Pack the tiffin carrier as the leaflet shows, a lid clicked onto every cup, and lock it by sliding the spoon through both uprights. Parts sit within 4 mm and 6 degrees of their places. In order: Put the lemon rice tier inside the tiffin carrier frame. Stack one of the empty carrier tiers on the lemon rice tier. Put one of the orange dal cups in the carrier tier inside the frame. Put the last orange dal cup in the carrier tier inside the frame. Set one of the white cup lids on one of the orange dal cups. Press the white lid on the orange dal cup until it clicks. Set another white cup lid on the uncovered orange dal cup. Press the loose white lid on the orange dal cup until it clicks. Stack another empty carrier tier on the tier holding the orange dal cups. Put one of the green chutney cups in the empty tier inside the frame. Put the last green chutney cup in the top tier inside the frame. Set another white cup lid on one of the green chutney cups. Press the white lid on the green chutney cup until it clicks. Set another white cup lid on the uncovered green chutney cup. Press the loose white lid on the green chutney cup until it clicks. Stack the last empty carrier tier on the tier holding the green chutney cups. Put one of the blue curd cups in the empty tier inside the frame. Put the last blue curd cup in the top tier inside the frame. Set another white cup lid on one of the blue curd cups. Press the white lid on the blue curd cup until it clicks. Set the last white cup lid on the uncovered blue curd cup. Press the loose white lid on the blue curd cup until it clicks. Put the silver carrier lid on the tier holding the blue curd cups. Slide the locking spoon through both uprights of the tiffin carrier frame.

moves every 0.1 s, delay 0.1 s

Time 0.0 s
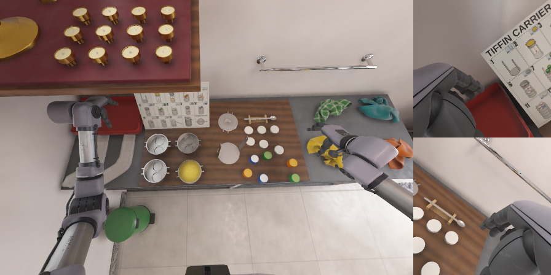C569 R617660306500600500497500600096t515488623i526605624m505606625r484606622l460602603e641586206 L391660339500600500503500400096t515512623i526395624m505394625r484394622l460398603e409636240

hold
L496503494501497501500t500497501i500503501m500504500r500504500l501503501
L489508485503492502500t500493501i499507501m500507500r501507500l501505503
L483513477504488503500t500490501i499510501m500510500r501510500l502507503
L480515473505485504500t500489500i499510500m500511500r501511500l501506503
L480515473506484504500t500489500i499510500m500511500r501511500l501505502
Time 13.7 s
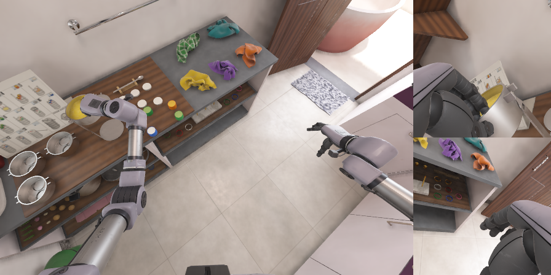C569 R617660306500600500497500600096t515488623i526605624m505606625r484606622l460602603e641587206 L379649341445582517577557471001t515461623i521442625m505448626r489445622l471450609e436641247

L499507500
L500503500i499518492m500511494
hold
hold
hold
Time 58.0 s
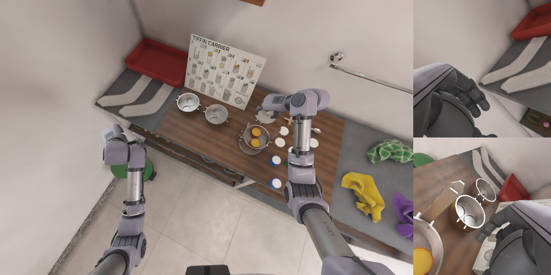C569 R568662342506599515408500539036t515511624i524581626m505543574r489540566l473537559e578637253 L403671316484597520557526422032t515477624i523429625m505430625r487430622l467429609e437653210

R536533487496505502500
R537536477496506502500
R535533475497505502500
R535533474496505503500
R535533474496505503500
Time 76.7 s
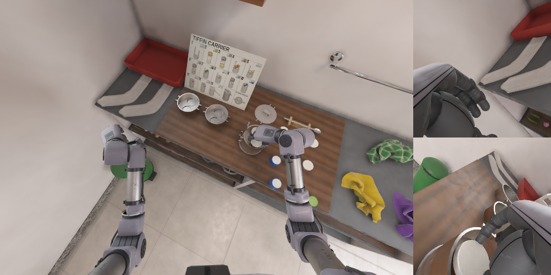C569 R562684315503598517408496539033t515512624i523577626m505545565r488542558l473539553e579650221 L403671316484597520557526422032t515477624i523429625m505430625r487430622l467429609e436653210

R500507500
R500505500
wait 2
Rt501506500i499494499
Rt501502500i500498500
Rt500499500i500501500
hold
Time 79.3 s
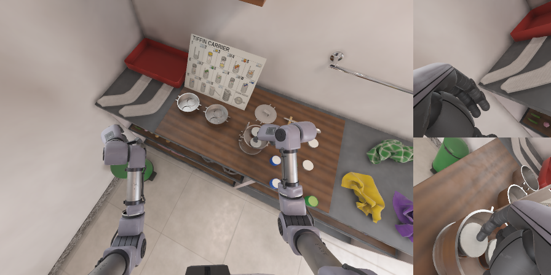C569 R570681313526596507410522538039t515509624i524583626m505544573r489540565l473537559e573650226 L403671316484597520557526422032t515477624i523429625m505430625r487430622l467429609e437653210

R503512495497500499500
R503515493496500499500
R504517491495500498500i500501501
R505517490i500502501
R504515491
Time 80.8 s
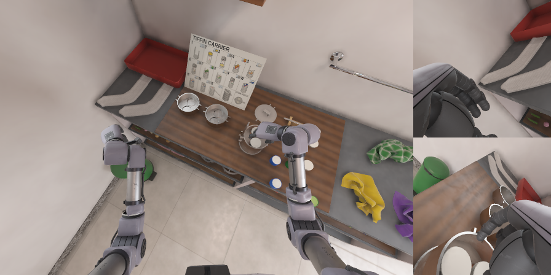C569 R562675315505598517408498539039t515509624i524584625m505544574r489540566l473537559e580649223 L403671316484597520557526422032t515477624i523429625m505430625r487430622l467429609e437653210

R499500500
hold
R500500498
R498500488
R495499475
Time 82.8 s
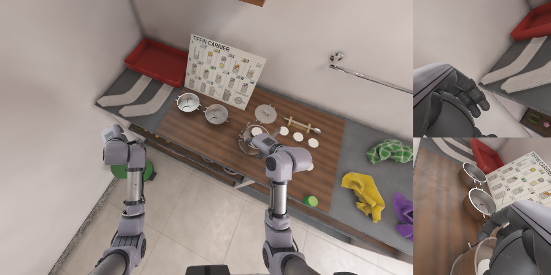C569 R553672300499600504451495587039t515509624i524584625m505544574r489540566l473537559e559654204 L403671316484597520557526422032t515477624i523429625m505430625r487430622l467429609e437653210

R499500502500503500500
hold
hold
hold
B498499495
B496497487
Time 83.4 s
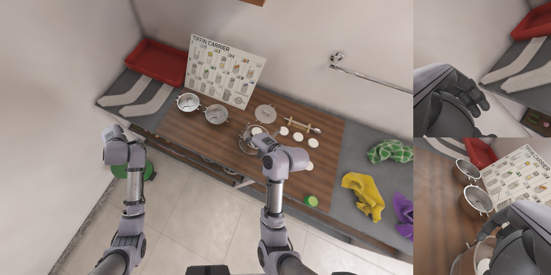C569 R553672301498600504455496589039t515509624i524584625m505544574r489540566l473537559e555654205 L403671316484597520557526422032t515477624i523429625m505430625r487430622l467429609e437653210

R501500499 B493494478
B490491470
B487489461
B484488453
B482486446
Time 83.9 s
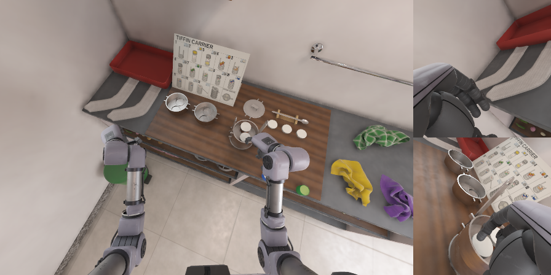C569 R553672301498600504455496589039t515509624i524584625m505544574r489540566l473537559e555654205 L403671316484597520557526422032t515477624i523429625m505430625r487430622l467429609e437653210

B480485440
B478483433
R501500499 B476482429
B475481426
B473481421
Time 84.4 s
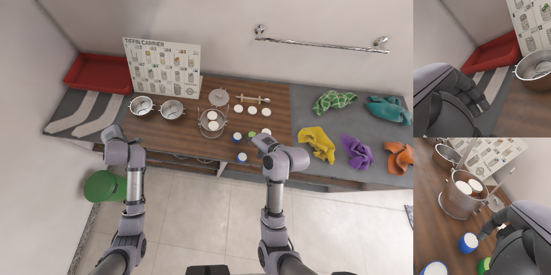C569 R553672301498600504455496589039t515509624i524584625m505544574r489540566l473537559e555654205 L403672316484597520557526422032t515477624i523429625m505430625r487430622l467429609e437653210

B473480420
B473480420
B473480420
B473480420
B474481422
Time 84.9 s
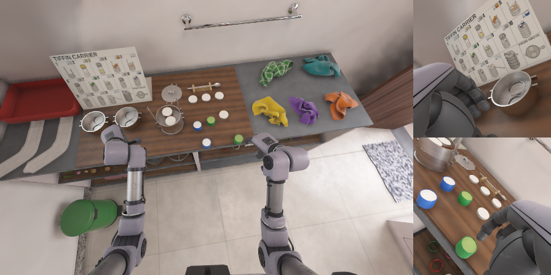C569 R553672301498600504455496589039t515509624i524584625m505544574r489540566l473537559e556654205 L403671316484597520557526422032t515477624i523429625m505430625r487430622l467429609e437653210

B475482425
B476483431
B479484437
B480484441
B483486448
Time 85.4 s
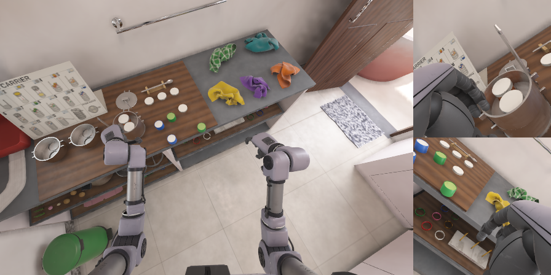C569 R553672301498600504455496589039t515509624i524584625m505544574r489540566l473537559e556654205 L403671316484597520557526422032t515477624i523429625m505430625r487430622l467429609e437653210

B485489455
B488491463
B491493472
B494494481
B497497489
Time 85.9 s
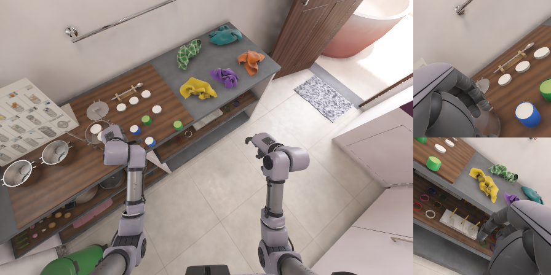C569 R553672301498600504455496589039t515509624i524584625m505544574r489540566l473537559e555654205 L403672316484597520557526422032t515477624i523429625m505430625r487430622l467429609e437653210

hold
hold
hold
hold
L490501492500498500500
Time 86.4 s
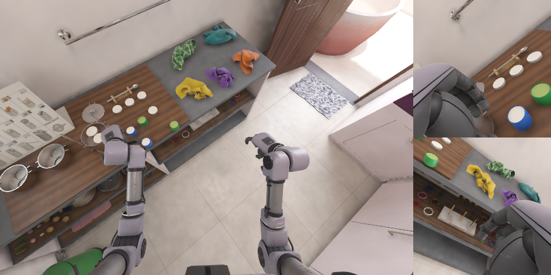C569 R553672301498600504455496589039t515509624i524584625m505544574r489540566l473537559e555654205 L403671316484597520557526422032t515477624i523429625m505430625r487430622l467429609e437653210

L479501484500496500500
L469501477501495501500
L463503472501493501500
L460504471501492501500
L458504473500492501500
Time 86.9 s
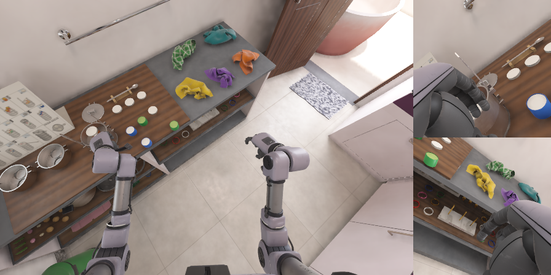C569 R553672301498600504455496589039t515509624i524584625m505544574r489540566l473537559e555654205 L390672307482596520563527427032t515477624i523429625m505430625r487430622l467429609e423651200

L457505477500492501500
L455506480501492501500
L455508483501492501500
L454509486501492501500
L453511490501492501500
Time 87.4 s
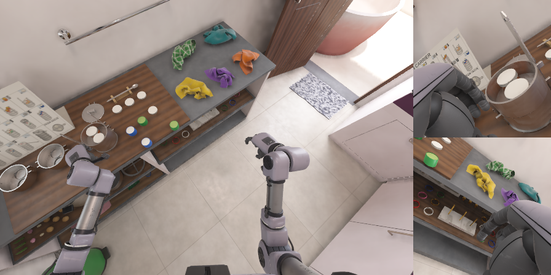C569 R553672301498600504455496589039t515509624i524584625m505544574r489540566l473537559e555654205 L366675295478596518573529438032t515477624i523429625m505430625r487430622l467429609e398638188

L452512493500492501500
L453513498500491501500
L454514502501491502500
L455515505501492501500
L454516508501493501500
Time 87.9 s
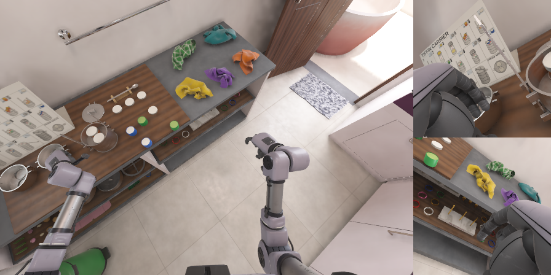C569 R553672301498600504455496589039t515509624i524584625m505544574r489540566l473537559e555654205 L340682292474595515581530450032t515477624i523429625m505430625r487430622l467429609e388632192

L456515511501493502500
L459516512501493502500
L468513510500494501500
L478509508500496501500
L490506505
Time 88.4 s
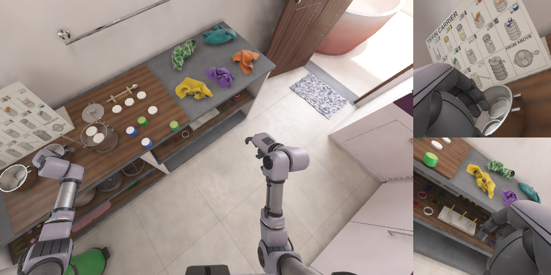C569 R553672301498600504455496589039t515509624i524584625m505544574r489540566l473537559e555654205 L317690297471595513587532462032t515477624i523429625m505430625r487430622l467429609e390634211

L498502502
hold
hold
hold
hold
L501501500
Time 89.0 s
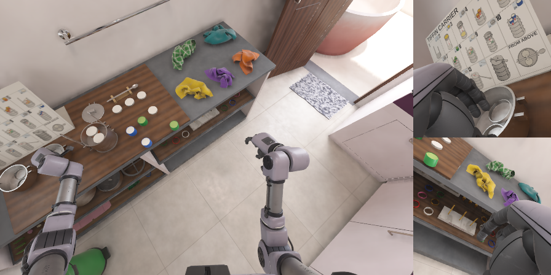C569 R553672301498600504455496589039t515509624i524584625m505544574r489540566l473537559e555654205 L314692298470595513587533463032t515477624i523429625m505430625r487430622l467429609e391634215

hold
hold
hold
L500509500
L500518500
L501521500
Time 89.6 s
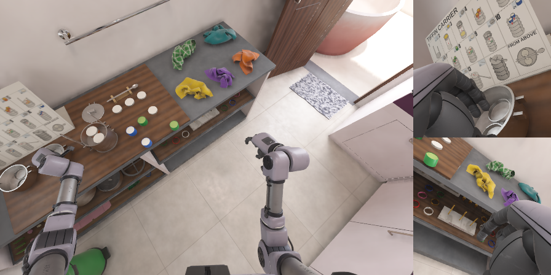C569 R553672301498600504455496589039t515509624i524584625m505544574r489540566l473537559e555654205 L314693298470594513587533463032t515477624i523429625m505430625r487430622l467429609e392634216

L500519500500499500500
L500517500
L500515501
L500509500
hold
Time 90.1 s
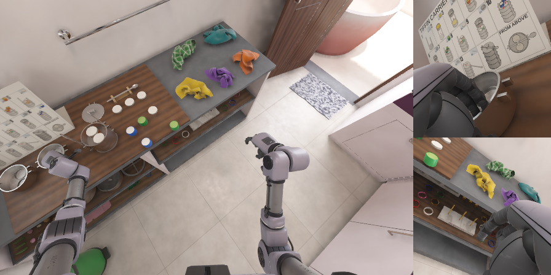C569 R553672301498600504455496589039t515509624i524584625m505544574r489540566l473537559e555654205 L314704298470595512587533463032t515477624i523429625m505430625r487430622l467429609e396636223

hold
hold
Lt500498500i500502500m500502500r500502500l500502500
Lt500495500i500505500m500505500r500505500l501505500
hold
Lt500495500i500505500m500505500r500505500l500499500
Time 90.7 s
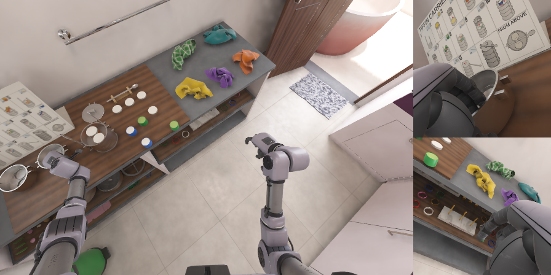C569 R553672301498600504455496589039t515509624i524584625m505544574r489540566l473537559e555654205 L314704298470595512587533463027t515474624i522432625m505433625r487433622l467431609e396636224

Lt500496500i500505500m500505500r500505500l500498500
Lt500496500i500505500m500505500r500505500
Lt500496500i500505500m500505500r500505500
Lt500496500i500505500m500505500r500505500
Lt500496500i500505500m500505500r500505500
